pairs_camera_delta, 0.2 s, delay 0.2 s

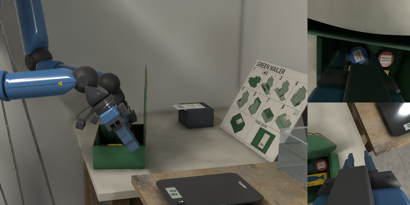R -58 119 1310, 58 81 11, 3 11 -99, 34. L -71 145 1582, 34 91 22, 1 23 -97, 66. Base. Camera 1379, 0 -97 -23

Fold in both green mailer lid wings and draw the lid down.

R: position x=+0 y=+0 z=+0 | L: position x=-1 y=-23 z=-5 | base forward=+0 left=+0 turn_left=+0.0
